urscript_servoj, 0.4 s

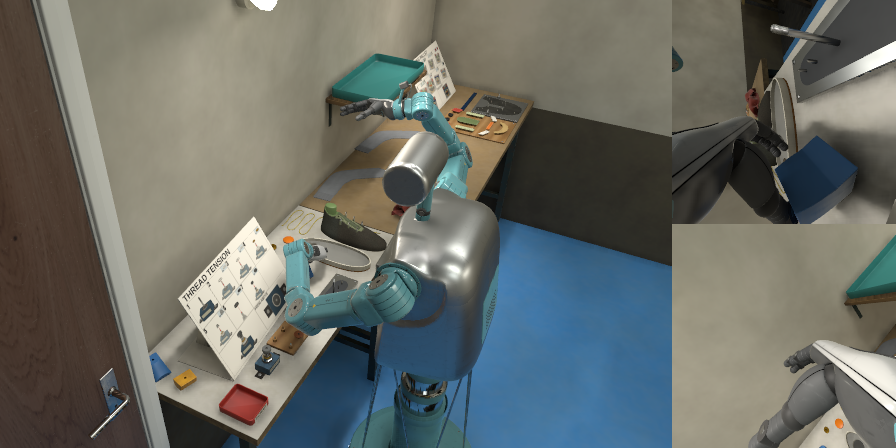R joints 39 78 28 130 83 -77 125, 419 -328 555, 64 75 -15, 72 -66 -22, 96, tips 15 -12 123, 21 106 124, 4 106 125. L joints 58 0 -67 71 70 -47 -90, 495 -174 54, 56 -38 -74, 60 80 3, 70, tips -3 -2 121, 21 -87 126, 4 -87 126. Torso joints 297. Base. Camera -251 1302 1405, 32 -74 -59, -91 -41 2
servoj([0.6886, 1.3663, 0.4850, 2.2761, 1.4434, -1.3428, 2.1778]) # right
rq_move(0) # right
set_thumb([0.015, -0.012, 0.123]) # right
set_index([0.021, 0.106, 0.124]) # right
set_middle([0.004, 0.106, 0.125]) # right
servoj([1.0117, -0.0066, -1.1774, 1.2346, 1.2233, -0.8138, -1.5726]) # left
rq_move(70) # left
set_thumb([-0.003, -0.002, 0.121]) # left
set_index([0.021, -0.087, 0.126]) # left
set_middle([0.004, -0.087, 0.126]) # left
set_torso([0.297])
set_base([0.000, 0.000, 0.0000])

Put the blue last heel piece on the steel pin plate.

servoj([0.6911, 1.3746, 0.4784, 2.2710, 1.4460, -1.3350, 2.1780]) # right
servoj([1.0069, 0.0310, -1.1640, 1.2912, 1.2501, -0.8536, -1.5321]) # left
rq_move(65) # left
set_thumb([0.040, -0.008, 0.124]) # left
set_index([0.021, -0.095, 0.126]) # left
set_middle([0.004, -0.094, 0.126]) # left
set_torso([0.296])
set_base([0.000, 0.000, 0.0001])
